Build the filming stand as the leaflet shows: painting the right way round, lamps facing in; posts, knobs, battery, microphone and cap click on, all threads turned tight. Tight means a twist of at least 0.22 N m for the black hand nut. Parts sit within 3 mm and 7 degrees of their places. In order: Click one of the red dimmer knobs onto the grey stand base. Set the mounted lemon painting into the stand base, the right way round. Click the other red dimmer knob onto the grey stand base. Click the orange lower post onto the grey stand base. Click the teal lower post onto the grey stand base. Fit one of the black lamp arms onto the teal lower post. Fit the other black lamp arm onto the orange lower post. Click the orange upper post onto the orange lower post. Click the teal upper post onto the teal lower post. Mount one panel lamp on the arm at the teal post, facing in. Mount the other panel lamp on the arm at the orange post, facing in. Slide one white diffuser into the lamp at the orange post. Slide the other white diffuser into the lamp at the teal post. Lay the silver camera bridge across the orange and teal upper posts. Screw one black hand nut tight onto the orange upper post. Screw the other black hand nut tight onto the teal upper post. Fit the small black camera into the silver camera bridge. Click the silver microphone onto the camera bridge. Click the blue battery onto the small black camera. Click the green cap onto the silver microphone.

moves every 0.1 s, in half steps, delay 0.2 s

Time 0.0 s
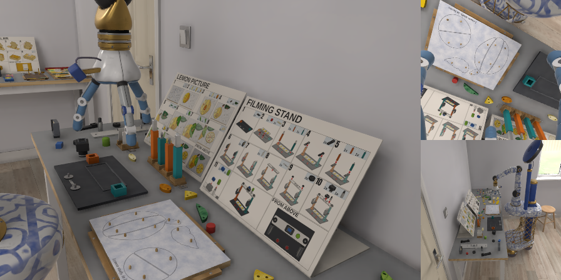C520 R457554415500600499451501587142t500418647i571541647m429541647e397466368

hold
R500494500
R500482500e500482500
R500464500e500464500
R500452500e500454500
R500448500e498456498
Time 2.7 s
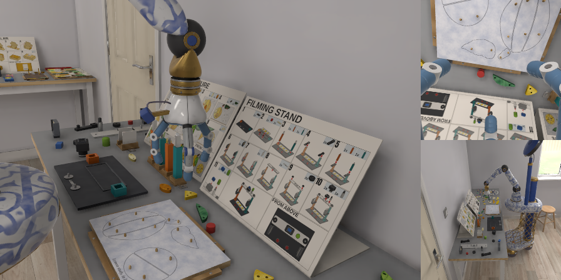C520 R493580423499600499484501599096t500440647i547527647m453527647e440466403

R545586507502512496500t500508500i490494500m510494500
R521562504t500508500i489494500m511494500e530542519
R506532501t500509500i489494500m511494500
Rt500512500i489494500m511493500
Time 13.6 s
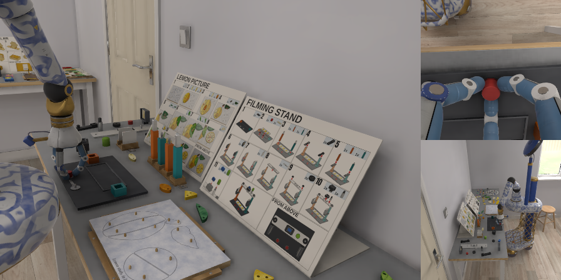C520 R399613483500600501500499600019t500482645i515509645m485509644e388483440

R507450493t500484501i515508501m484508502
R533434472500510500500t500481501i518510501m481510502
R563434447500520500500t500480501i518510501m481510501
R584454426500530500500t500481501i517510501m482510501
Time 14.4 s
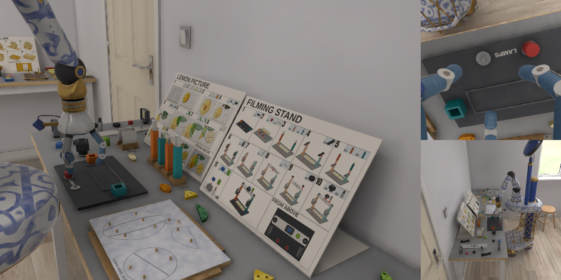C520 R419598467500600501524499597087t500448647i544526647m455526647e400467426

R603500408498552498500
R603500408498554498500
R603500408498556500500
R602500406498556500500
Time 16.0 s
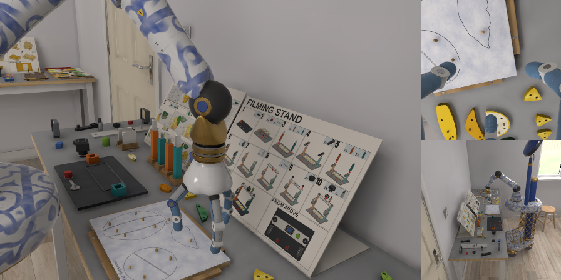C520 R507598392500600500595500470094t500445647i548527646m452528647e454481409

R599500413500540498500e566564457
R599502415500536498500e563566447
R592502420500530496500e558566439
R572502438502518496500e544554445
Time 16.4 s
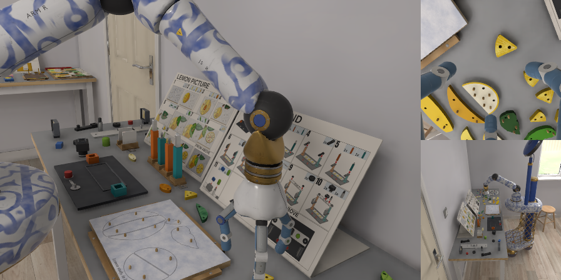C520 R529598373499600499581501441094t500445647i548527646m452528647e468496400

R550500458
R526500479500500498500
hold
hold
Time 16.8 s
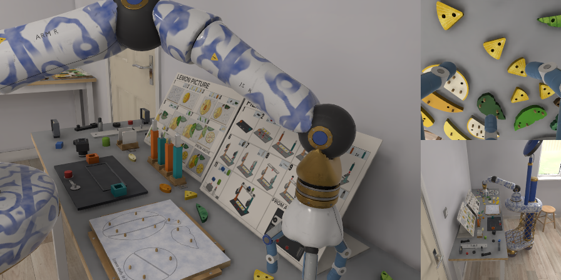C520 R543598361500600500573500432094t500445647i548527646m452528647e475505391

R500498502
hold
B504495501
B511486502
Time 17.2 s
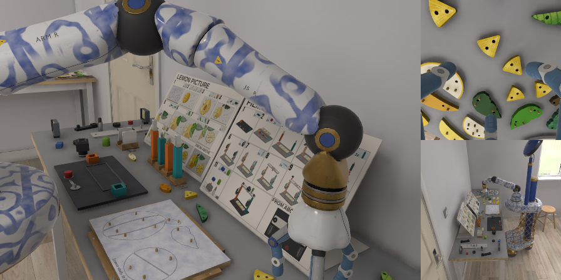C520 R543598361500600500574500432094t500445647i548527646m452528647e475505391

B519477504
B527468505
B532461506
B536456507
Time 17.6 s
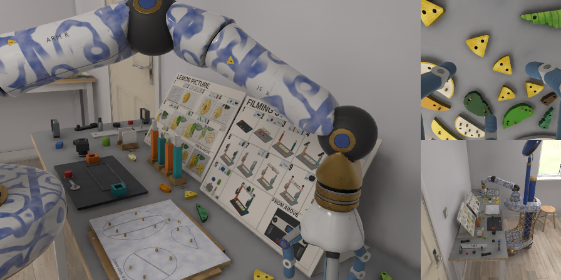C520 R552598359500600500574500433094t500445647i548527646m452528647e486505388

B540453508
B541452508
B540452507
B536456506
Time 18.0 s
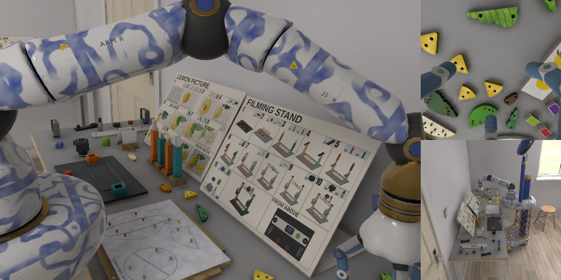C520 R575598354500600500576500434094t500445647i548527646m452528647e509505381

B532461506
B527468506
B519477504
B511486502
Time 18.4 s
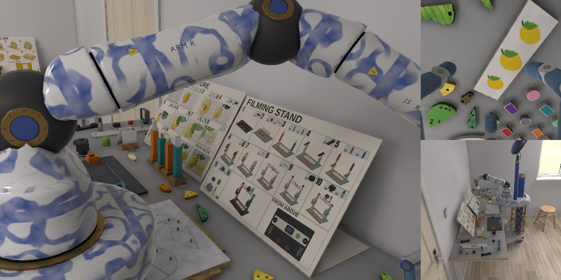C520 R597598349500600500577500436094t500445647i548527646m452528647e529505375

hold
hold
hold
hold
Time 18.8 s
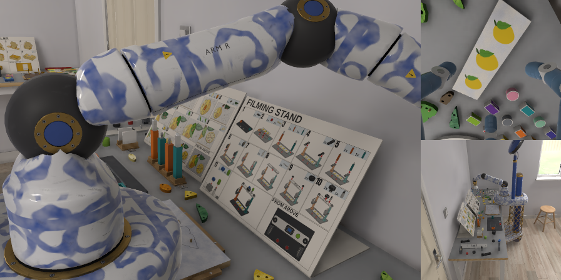C520 R603598348500600500577500436094t500445647i548527646m452528647e533505374

R500506500
R498510500
R500520500
R500524500502502500500
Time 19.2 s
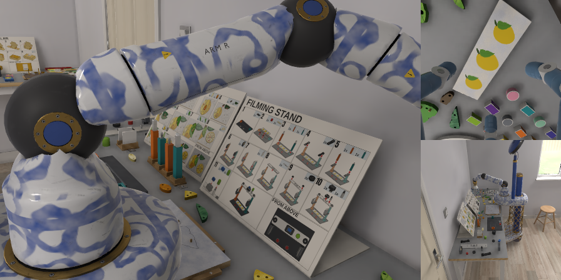C520 R602599348500600500577500436094t500445647i548527646m452528647e533505374

R500518500
R498506500500500500500
hold
hold
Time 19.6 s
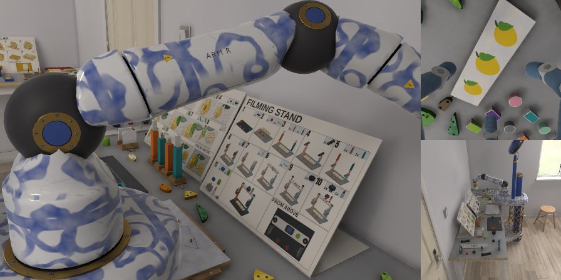C520 R602603348500600500576500436094t500445647i548527646m452528647e534507374

R502516504
R505532506
R505540508
R505540508
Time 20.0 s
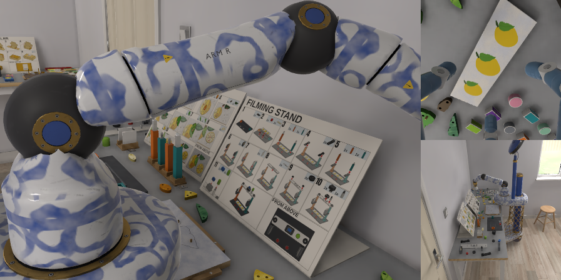C520 R602605348500600500577500436094t500445647i548527646m452528647e534509374

R503538506
R502536504
R502522502
hold
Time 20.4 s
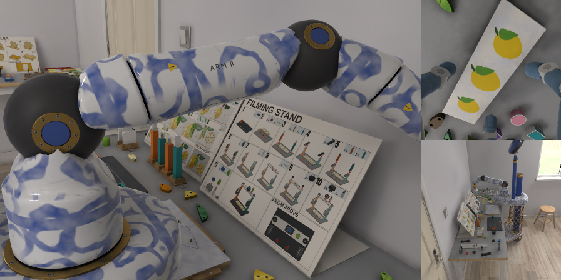C520 R603613350500600500577500436094t500445647i548527646m452528647e536515373

hold
hold
Rt500503500i497498501m502499500
Rt500505500i495497501m504498500
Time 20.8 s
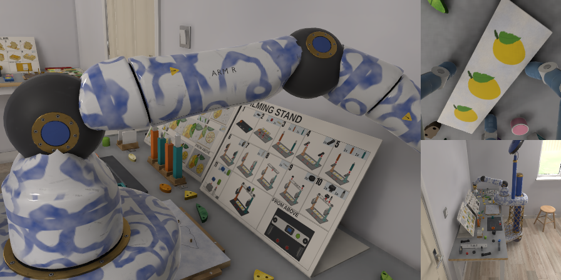C520 R604615350500600500577500436094t500445647i548527646m452528647e536515373

Rt500505500
Rt500504500i496498500m504498500
Rt500504500i496498500m504498500
Rt500504500i496498500m504498500
Rt500505500i496498500m504498500
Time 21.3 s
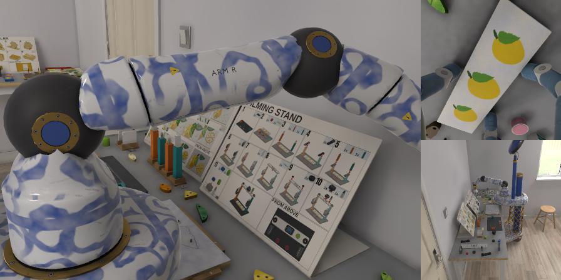C520 R604615350500600500577500436081t500452647i541524647m458525647e536515373

Rt500499500i496497500m504497500
Rt500499500i496497500m504497500
Rm500500499
Ri496497500
Ri495497500m498501500
Ri495497499
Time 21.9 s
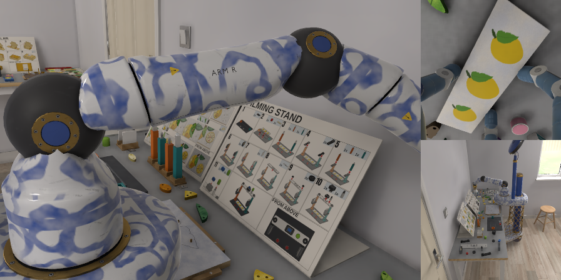C520 R604615350500600500577500436077t500450647i538522647m460524646e536515373

Rt500504500m504497500
Rt500509499i493494498m511493499
Rt500514498i488491497m516491497
Ri488491496m512492497
Rt500516497i488489496m509492497
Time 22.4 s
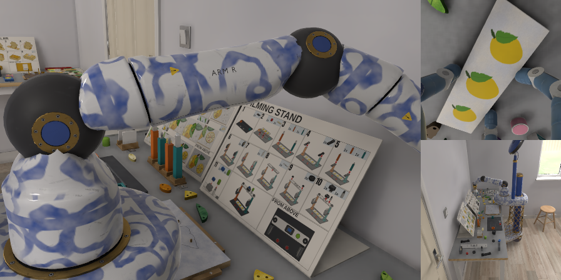C520 R604615350500600500577500436071t500451647i534521647m464522646e536515373

Rt500515498i494489498m504491499
Ri497489499m502491499
R498496502i499488499m501490499
R492482503500488500500
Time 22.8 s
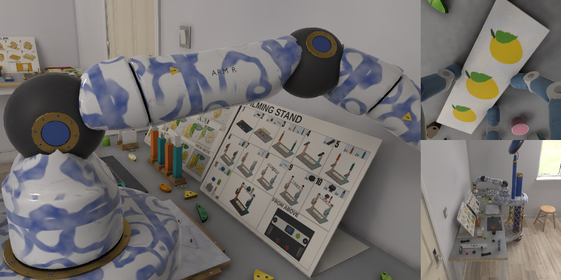C520 R604615350500600500577500436062t500452647i527520645m471521645e536515373

R483464506500472500500
R459446513500450500500i499488498m500490499
R438438519498432502500e459412527
R416440527498420502500i500487498m499489499e447402528
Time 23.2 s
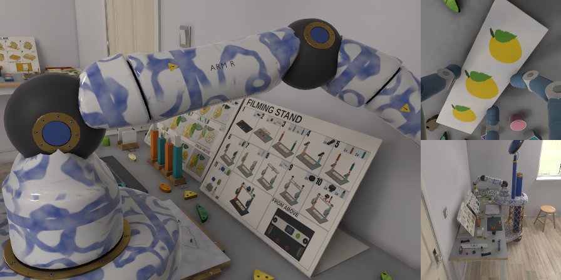C520 R601610351500600500585500447063t500451647i528519646m471520645e533506375

R401446535498416502500
R390456546498416504500
R384466557498416504500
R385476569498418504500
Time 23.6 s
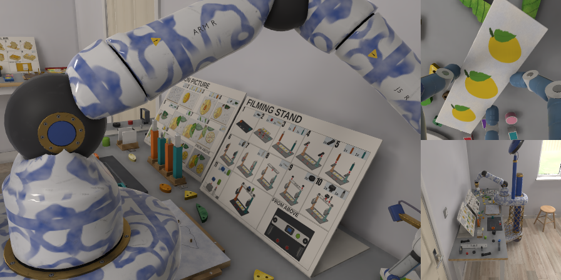C520 R582599357501600500600499503063t500450647i528518646m470519645e520484380

R384482577498422504500
R386490583498426504500
R387494587500426504500
R391496590500430504500e433464517
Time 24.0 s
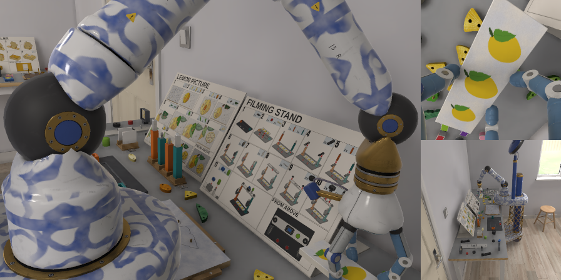C520 R558594371501600500581499558063t500450647i528518646m470519645e503469381

R392498596500432502500
R394498598498434502500
R398498598498436502500
R398500598500436502500
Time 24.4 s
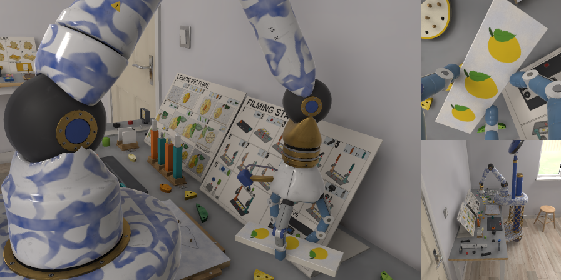C520 R534593390501600500542500591063t500450647i528518646m470519645e489462384

R398500598500436502500
R398500598500436502500
R396502596500436504500
R396502596500434504500
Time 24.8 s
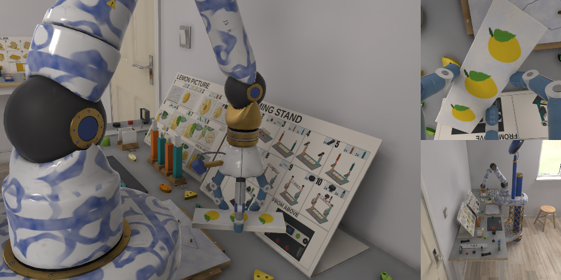C520 R512593410501600499496501600063t500450647i528518646m470519645e477460390

R394502596500434502500e449508534
R394502596500434502500e450512536
R396502594500434502500e458516535
R396504594500434502500e462520536
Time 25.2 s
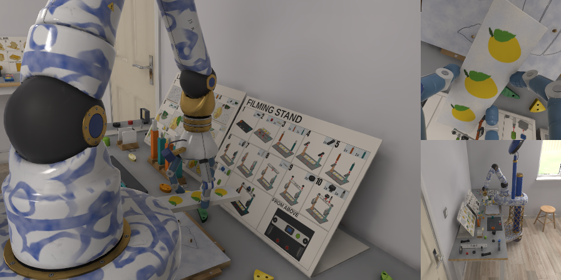C520 R490594430501600499450502586063t500450647i528518646m470519645e467462397

R396506596502434502500e464526540
R396506596502434502500e466530542
R398506594500434502500e467536544
R396506594500432502500e467542546
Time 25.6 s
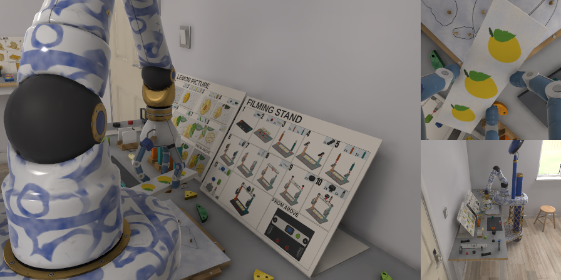C520 R467595449501600499415502552063t500450647i528518646m470519645e458468405

R396508594500432502500e469548546
R398510594502432502500e471556547
R397516592502430502500e471566551
R403530585502428502500e472576553
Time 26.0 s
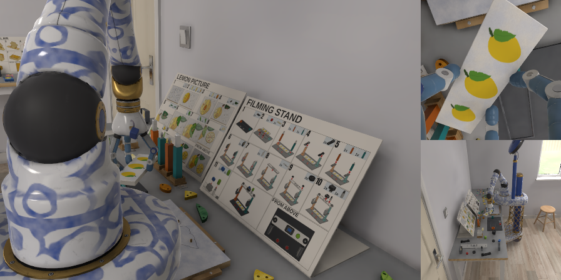C520 R445596469501600498400501505063t500450647i528518646m470519645e451478415

R412544574502428504500e473582551
R439552549502444504500
R466550524504464502500
R489532507504484502500
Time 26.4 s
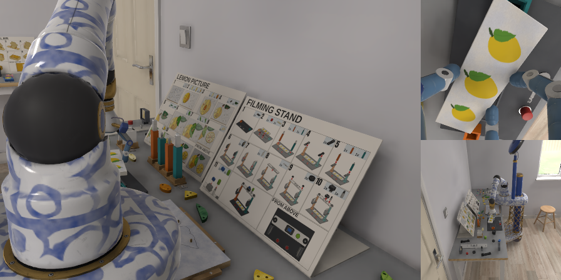C520 R425603486501600498411500455063t500450647i528518646m470519645e445494426

hold
hold
hold
hold
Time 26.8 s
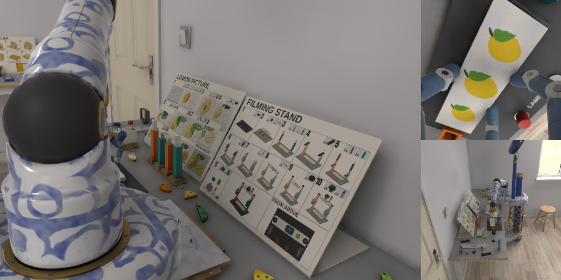C520 R422609487500600500416500445063t500450647i528518646m470519645e445498427

hold
R502498500
hold
R502498500
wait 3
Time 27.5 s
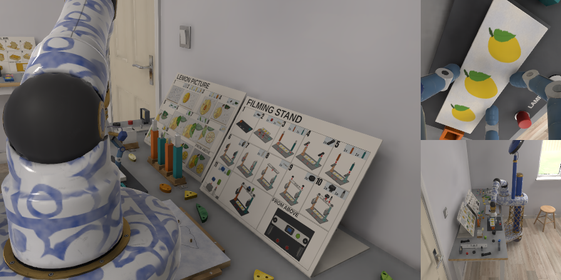C520 R423608487500600500416500446063t500450647i528518646m470519645e445497427

R500502498
R498504496
R495508494
R495508494502500498500
R497508494
R497508494
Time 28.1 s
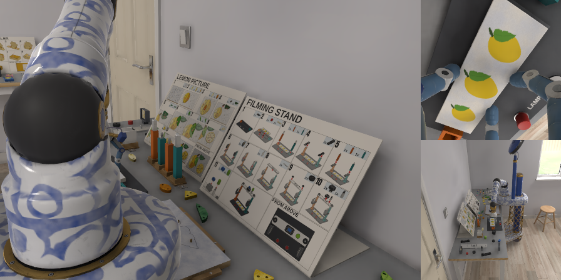C520 R422610487500600500416500446063t500450647i528518646m470519645e444498427

R498508496
hold
R500504500
R500504500
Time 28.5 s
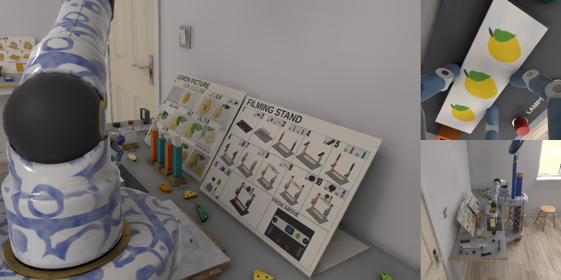C520 R422611486501600501416501446063t500450647i528518646m470519645e444498427

R500504500
R500506500
R500500500
Rt500517497i500490499m498491499
hold
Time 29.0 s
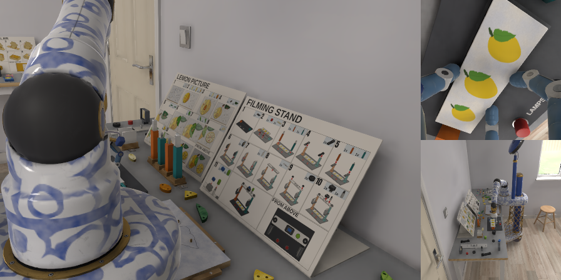C520 R422612486501600501416501446063t500450647i528518645m470519645e444498427

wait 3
Rt500515498i498494499m501495500
Rt500507500i500496500m500497500
Rt500499500i501500500m499500500
Rm499500500
Rt500499500i502500500m498501500
Rt500499500i503501500m497501500
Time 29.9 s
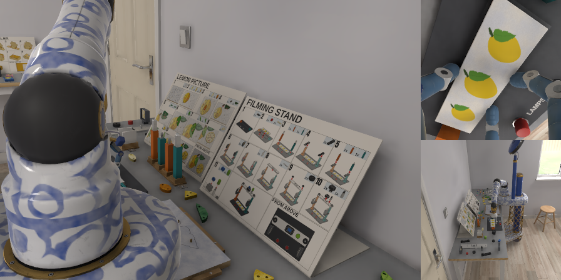C520 R422612486501600501416501446065t500448647i528519645m470520645e444498427

Rt500497500i505502500m495502500
Rt500493500i516507501m484507501
Ri521509501m482508501
Rt500498500i521509500m483508500
Rt500502500i509504500m494503500
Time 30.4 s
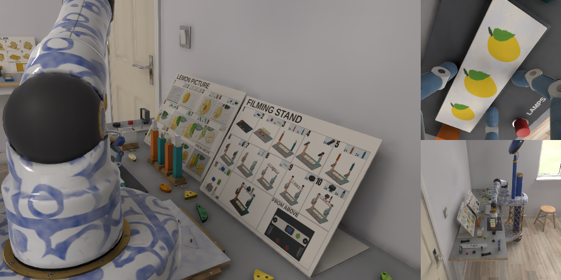C520 R422612486501600501416501446080t500443647i536522646m462523646e444498427

Rt500504500i499500500m501499500
R502498500t500505500i496498501
Ri496498500m503498500
R500498500t500503500
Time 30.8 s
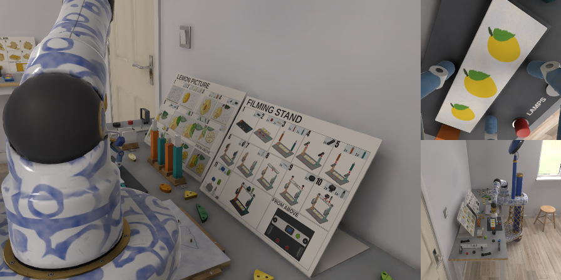C520 R422612486501600501416501446096t500444647i548528646m452528646e444498427

R504480500500502500500i499499500
R510454499500504500500
R538430496500514500500
R572418492498526500500
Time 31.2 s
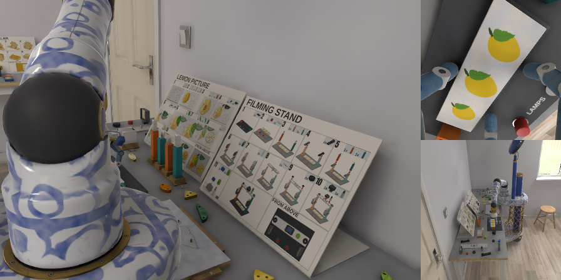C520 R422609486501600501416501446090t500447647i546526646m454526646e445495426

R598414491498534500500
R606420490498538500500
R594434492500530500500
R570452494500520500500
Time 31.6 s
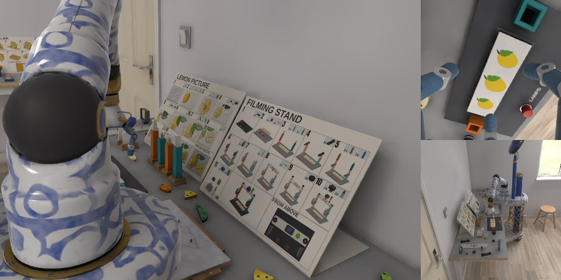C520 R438592485501600501407501463089t500447647i546526647m454526646e454482419

R540474498
R516490500
R502498500498500500500
hold
